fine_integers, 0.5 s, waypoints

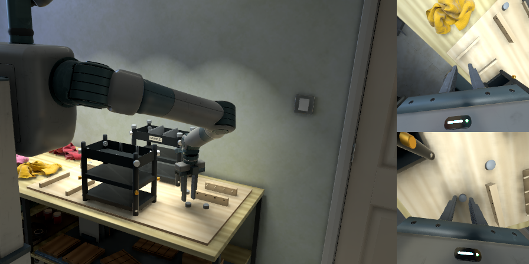R 628 -259 835, 0 1 -100, 87 -49 0, 38. L 466 420 1014, 0 0 -100, 82 -57 0, 34. Base. Camera -626 -879 1511, 87 41 -26, 44 -90 5
62758,-25947,83527,-27106,-15789,-31,3767,46639,41957,101413,27827,14533,12,3392,0,0,0

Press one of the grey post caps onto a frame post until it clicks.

62778,-26071,80767,-27224,-15690,-75,3767,46629,41966,101410,27825,14533,17,3392,2,-6,0
